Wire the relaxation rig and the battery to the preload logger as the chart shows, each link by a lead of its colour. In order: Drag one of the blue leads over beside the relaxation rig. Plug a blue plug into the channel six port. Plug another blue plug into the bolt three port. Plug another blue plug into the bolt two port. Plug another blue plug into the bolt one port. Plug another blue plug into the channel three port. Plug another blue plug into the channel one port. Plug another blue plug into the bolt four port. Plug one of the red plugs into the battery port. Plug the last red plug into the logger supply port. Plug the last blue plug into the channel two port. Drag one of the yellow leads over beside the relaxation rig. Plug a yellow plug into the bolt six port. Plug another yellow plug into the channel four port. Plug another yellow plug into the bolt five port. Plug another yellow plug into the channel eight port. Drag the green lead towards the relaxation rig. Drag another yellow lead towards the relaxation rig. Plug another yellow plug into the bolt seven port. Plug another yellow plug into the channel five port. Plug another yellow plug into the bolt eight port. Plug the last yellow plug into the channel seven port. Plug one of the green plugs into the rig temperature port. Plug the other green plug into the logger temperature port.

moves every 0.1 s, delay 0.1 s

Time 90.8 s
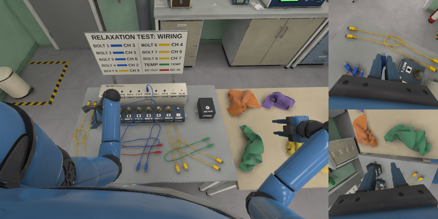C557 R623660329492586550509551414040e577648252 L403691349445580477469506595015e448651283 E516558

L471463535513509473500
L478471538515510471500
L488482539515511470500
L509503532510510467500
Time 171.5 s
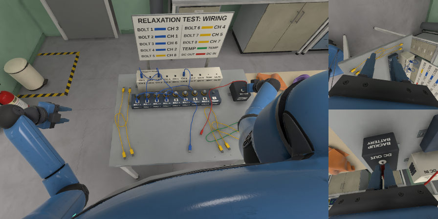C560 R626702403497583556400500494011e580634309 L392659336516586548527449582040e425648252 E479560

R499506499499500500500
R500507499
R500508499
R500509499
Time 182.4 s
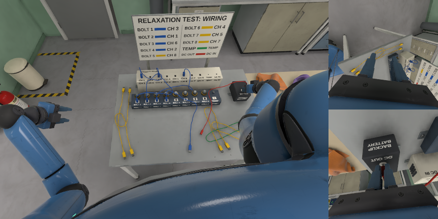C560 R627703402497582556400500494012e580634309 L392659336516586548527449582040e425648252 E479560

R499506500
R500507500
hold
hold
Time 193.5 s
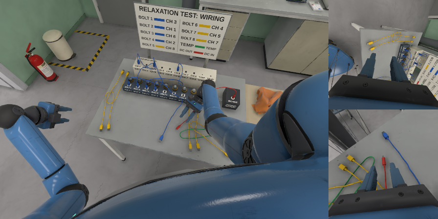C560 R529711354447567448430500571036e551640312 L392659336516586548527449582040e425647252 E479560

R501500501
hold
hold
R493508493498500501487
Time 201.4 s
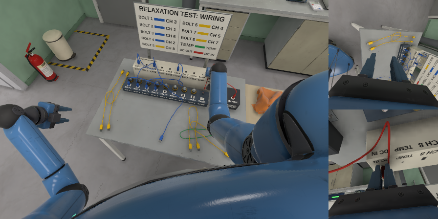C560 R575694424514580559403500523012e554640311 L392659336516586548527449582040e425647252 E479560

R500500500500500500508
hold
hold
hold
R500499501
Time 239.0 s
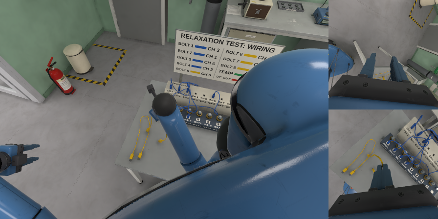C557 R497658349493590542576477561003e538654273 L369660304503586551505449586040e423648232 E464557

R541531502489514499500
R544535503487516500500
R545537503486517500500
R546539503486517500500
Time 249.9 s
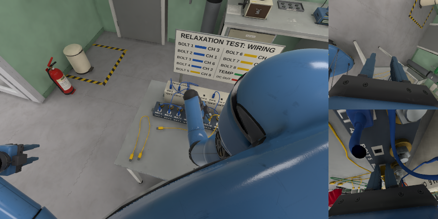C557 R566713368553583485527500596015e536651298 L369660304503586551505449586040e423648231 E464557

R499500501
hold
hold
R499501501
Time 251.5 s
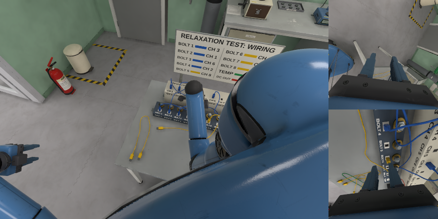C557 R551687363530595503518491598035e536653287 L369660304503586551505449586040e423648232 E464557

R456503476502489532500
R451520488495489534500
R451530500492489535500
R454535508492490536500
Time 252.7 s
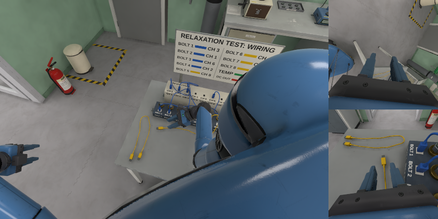C557 R506713363420560493492500600036e539652292 L369660304503586551505449586040e423648231 E464557

hold
hold
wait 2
R490507498499502502491
R480514496499503504500
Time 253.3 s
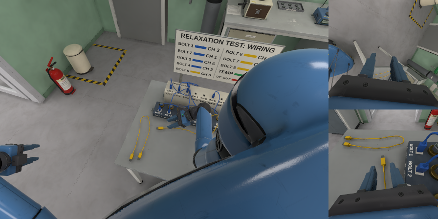C557 R506713363420560494492499600036e539652292 L369660304503586551505449586040e423648232 E464557

R477516496
R480515498500501500500
R484512499
R489508499
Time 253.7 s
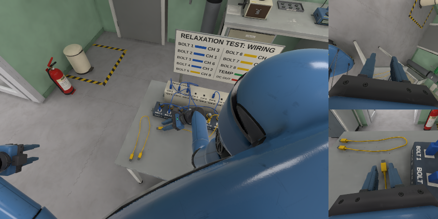C557 R497720362418557496495500600027e538652292 L369660304503586551505449586040e423648232 E464557

R495504500
hold
hold
R500500499500500500473
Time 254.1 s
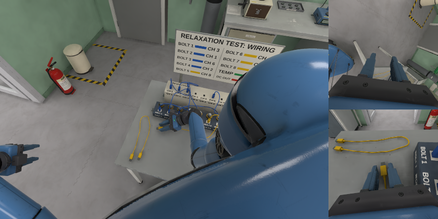C557 R494722362418557496495500600027e537652293 L369660304503586551505449586040e423648232 E464557

hold
R500500500
hold
hold
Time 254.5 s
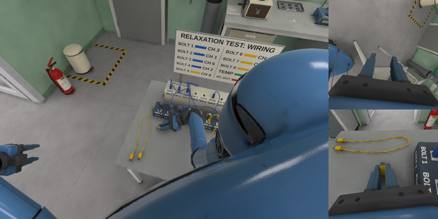C557 R494722362418557496495500600015e537652293 L369660304503586551505449586040e423648232 E464557

hold
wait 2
R500487500
R500472501
R502458502500499497500
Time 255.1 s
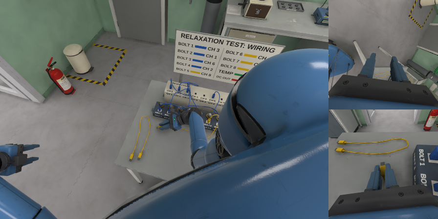C557 R494718362418557496495500600015e537652292 L369660304503586551505449586040e423648231 E464557

R505448505499497494500
R508444508499497490500
R510444511499498488500
R513447517501500485500
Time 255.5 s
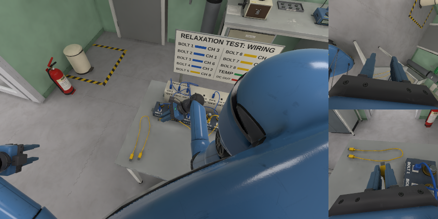C557 R497696364426567494493502600015e537653288 L369660304503586551505449586040e423648232 E464557

R518452524503502483500
R523460532505505481500
R528469540507507480500
R531476544508509478500
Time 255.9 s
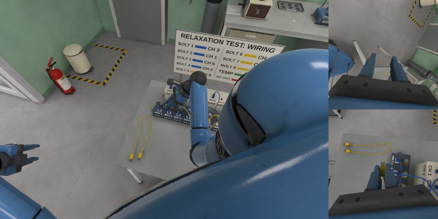C557 R506677376446584501498497600015e536651297 L369660304503586551505449586040e423648232 E464557

R534480545508510477500
R537483544507511475500
R539487543505511474500
R542493539500511471500
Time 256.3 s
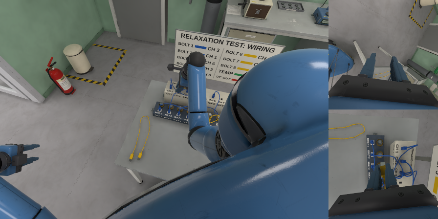C557 R521668396481597516511485598015e535646312 L369660304503586551505449586040e423648232 E464557

R545499533495511469500
R542508524490510470500
R538518515486510472500
R530526507486508475500
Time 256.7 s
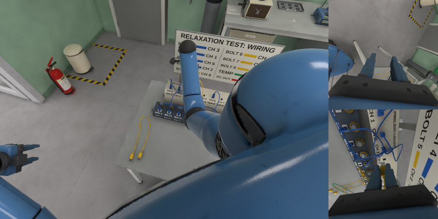C557 R540670408526596505521490597015e532637327 L369660304503586551505449586040e423648232 E464557

R521530502488506479500
R514530499491504484500
R508528498494502490500
R504526498
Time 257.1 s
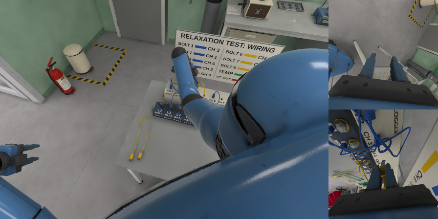C557 R549682409552584486528499596015e528628338 L369660304503586551505449586040e423648231 E464557

R501521499
R500512499
hold
hold
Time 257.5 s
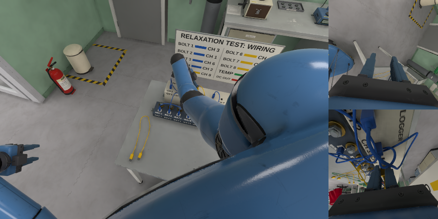C557 R549690409553583485528500596015e528626340 L369660304503586551505449586040e423648231 E464557

R500500500
hold
R500500500
R499502500500500499500
R498503501499499499500
R498504501
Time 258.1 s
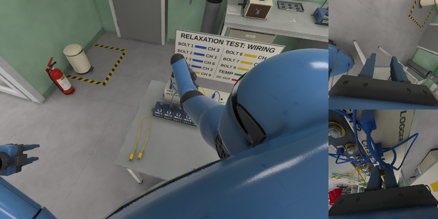C557 R549690409553583485528500596015e528626340 L369660304503586551505449586040e423648232 E464557

R499505501
R500506500
R500505500
R501505500
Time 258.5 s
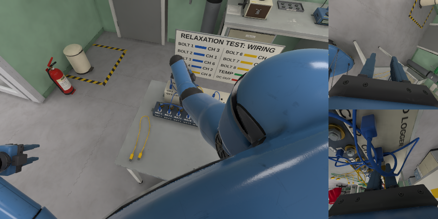C557 R548693410554583484527500596015e527624342 L369660304503586551505449586040e423648231 E464557

R500506500
R500507500
R500508500
R500509500
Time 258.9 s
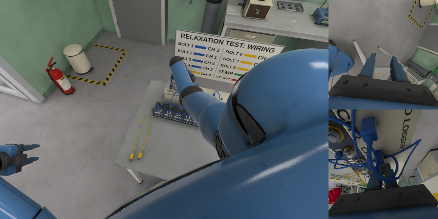C557 R548694410554583484527500596015e527623344 L369660304503586551505449586040e423648232 E464557

R500510500
R500512500
hold
R500506500
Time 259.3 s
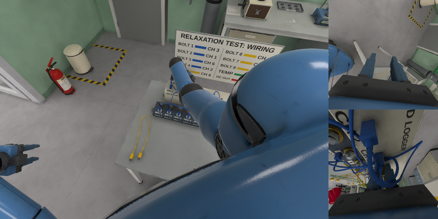C557 R548696411555582484528500596015e527621346 L369660304503586551505449586040e423648232 E464557

R501504500
R501501500
R500499500
R500498500
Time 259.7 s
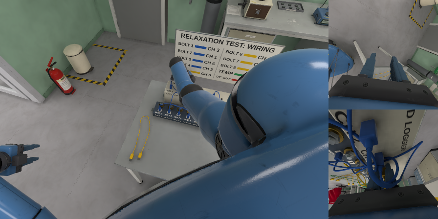C557 R548695410554583484527500596015e527622344 L369660304503586551505449586040e423648232 E464557

hold
hold
R500499500500500500513
R499500501
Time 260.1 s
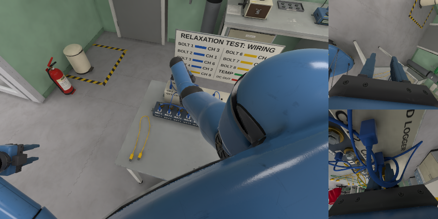C557 R548695410554583484527500596015e527623343 L369660304503586551505449586040e423648231 E464557

hold
hold
hold
hold
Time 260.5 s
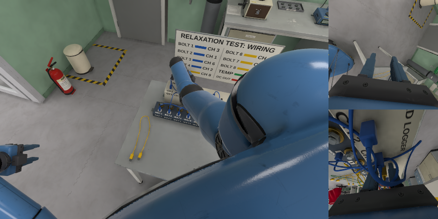C557 R548695410554583484527501596028e527622344 L369660304503586551505449586040e423648232 E464557

hold
hold
hold
hold
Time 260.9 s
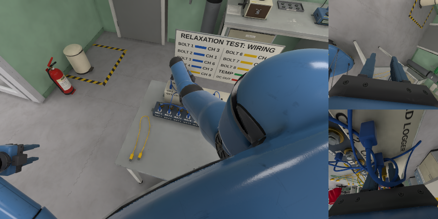C557 R548696410554583484527501596028e527622344 L369660304503586551505449586040e423648231 E464557

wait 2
R494489502
R486476503
R477462501499498497500
R470454498498495493508
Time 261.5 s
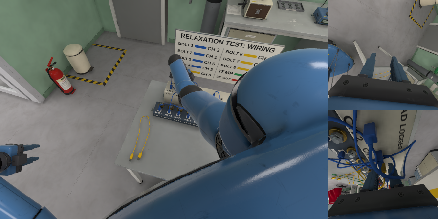C557 R545690411554583484527500596028e525622343 L369660304503586551505449586040e423648231 E464557

R460458497498492492500
R452467496497489494500
R445479497495488499500
R441490498493488504500
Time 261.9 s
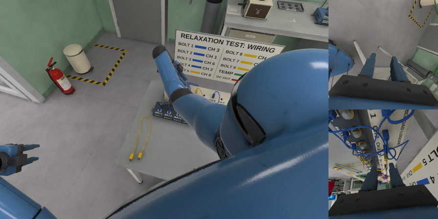C557 R528673410563577489516501599036e515623340 L369660304503586551505449586040e423648232 E464557

R441498495490489509500
R442503490488491513500
R443507484486492515500
R445509477485492517500
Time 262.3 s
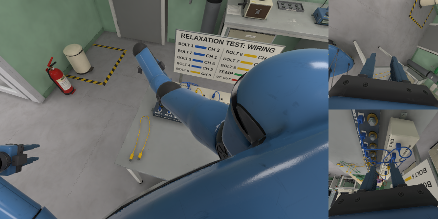C557 R502671408555583488498516599036e504615343 L369660304503586551505449586040e423648231 E464557

R448511471484493518500
R451513466483493519500
R454514462483493520500
R458516459483492519500
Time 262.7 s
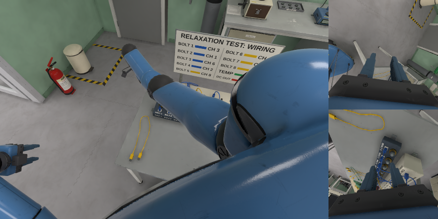C557 R478676396535590473479536591036e497609343 L369660304503586551505449586040e423648232 E464557

R463519456483491519500
R468522454483490521500
R476527451484488523500
R484530450485486524500
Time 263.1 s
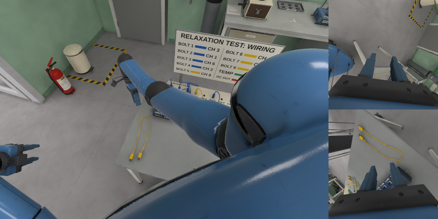C557 R461684377514587453454548575036e495614339 L369660304503586551505449586040e423648231 E464557

R491533448486485525500
R496534448488484526500
R500534448490484527500
R501532448492484527500
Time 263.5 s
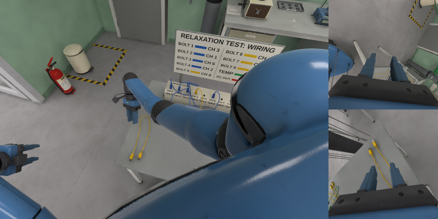C557 R456698354496578437423538551036e501628328 L369660304503586551505449586040e423648231 E464557

R502527453495486524500
R503522461496488520500
R503516471497491515500
R502511479498494510500
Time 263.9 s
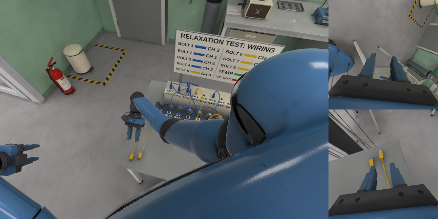C557 R456710334484568429405509530036e508640315 L369660304503586551505449586040e423648232 E464557

R501506489499497505500
hold
hold
R497506491500501501490
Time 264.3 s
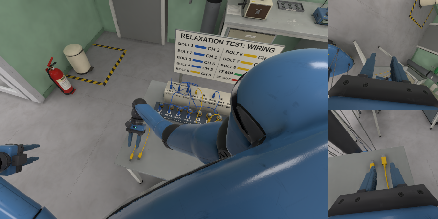C557 R457713328482565426403501524036e510642312 L369660304503586551505449586040e423648232 E464557

R494512482500502501500
R495516479
R495516481
R496514485
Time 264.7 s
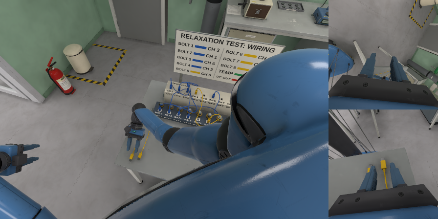C557 R455718322481565427403500525036e510644309 L369660304503586551505449586040e423648232 E464557

R498510490
R499505495
hold
hold
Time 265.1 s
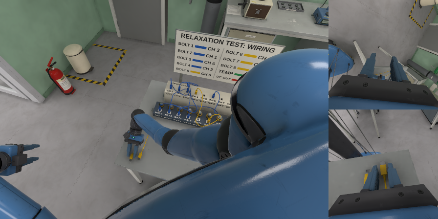C557 R454722317481565427403500526026e510644307 L369660304503586551505449586040e423648232 E464557

R501500500500500500474
hold
hold
hold
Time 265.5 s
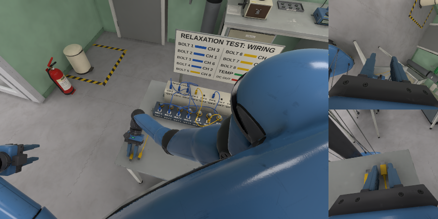C557 R454722317481565427403500526026e509644307 L369660304503586551505449586040e423648232 E464557

hold
hold
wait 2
R499489500
R500478501501500501500
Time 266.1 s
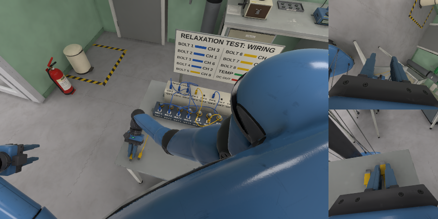C557 R454722317481565427403500526015e510644307 L369660304503586551505449586040e423648232 E464557

R510472510506497505500
R523469521511494511500
R534472530517491516500
R541477535522489519500
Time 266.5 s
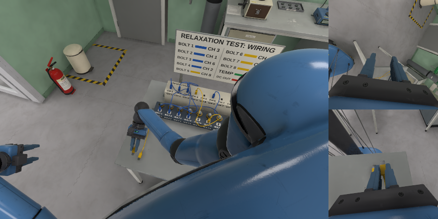C557 R461709324477572434403485519015e518649300 L369660304503586551505449586040e424648232 E464557

R544479537524488519500
R545479537525488518500
R545478535526488517500
R545477533527488516500
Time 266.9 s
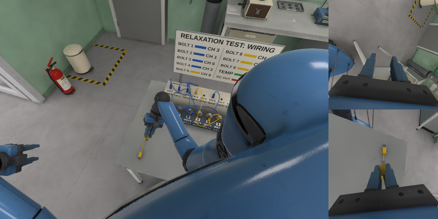C557 R480700340463583459411456491015e529652291 L369660304503586551505449586040e423648231 E464557

R546475532527488513500
R547473530527488511500
R548472528527488510500
R548472526527488509500
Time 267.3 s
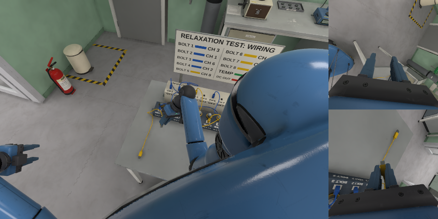C557 R500688354451586486425450456015e535654284 L369660304503586551505449586040e423648232 E464557

R549472524527488508500
R551474523528488506500
R553481522528487504500
R555490520526485502500
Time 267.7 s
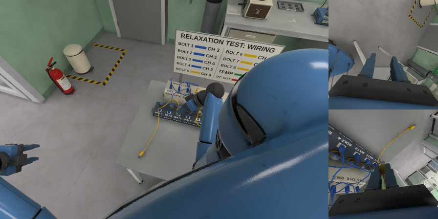C557 R522677364442581511441468426015e538654283 L369660304503586551505449586040e423648232 E464557

R555508517521484499500
R552526514516483496500
R545539510512484495500
R537546507509486496500
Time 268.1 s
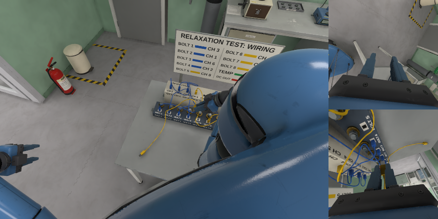C557 R545683370439577519462493408015e543653289 L369660304503586551505449586040e423648232 E464557

R524546505505491497500
R512542503503496497500
R503533500
R500523499
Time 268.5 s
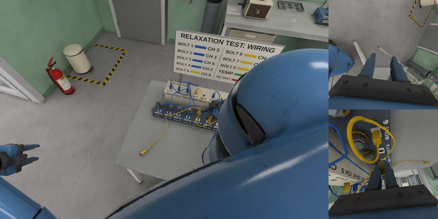C557 R554702372439578517473500404015e547651294 L369660304503586551505449586040e423648231 E464557

R499513499
hold
hold
hold
hold
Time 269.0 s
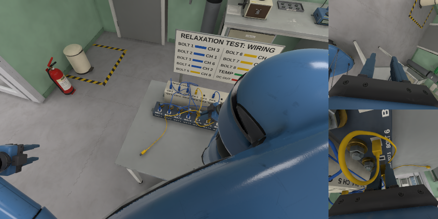C557 R554707372440578518473501404015e547651294 L369660304503586551505449586040e423648232 E464557

hold
R501502500499500501500
R501504501
R501505501
R501505500
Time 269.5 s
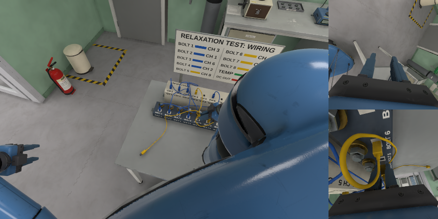C557 R554708372439578517473500404015e548651295 L369660304503586551505449586040e423648232 E464557

R500505500
R500505500
R500506499
R500506500
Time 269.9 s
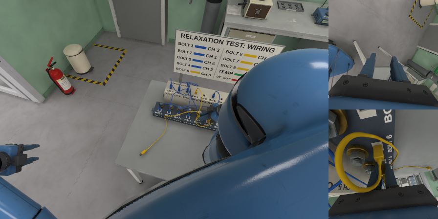C557 R554710372439578517473499404015e548651295 L369660304503586551505449586040e423648232 E464557

R500507500
R500508500
R500509500499501499500
R500510500
